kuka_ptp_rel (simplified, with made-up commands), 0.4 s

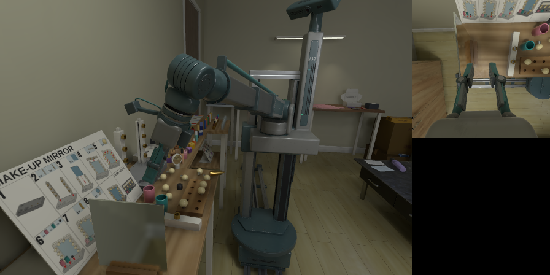R joints 20 103 204 234 -22 -94 66, 877 -383 270, 1 -40 -92, -100 -3 0, 30. Torso joints 573. Base. Camera 1306 -194 492, -94 -15 -29, -16 99 1

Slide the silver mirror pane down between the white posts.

PTP_REL {A1 1.07, A2 -1.02, A3 21.0, A4 20.7, A5 2.42, A6 0.60, A7 -0.55}
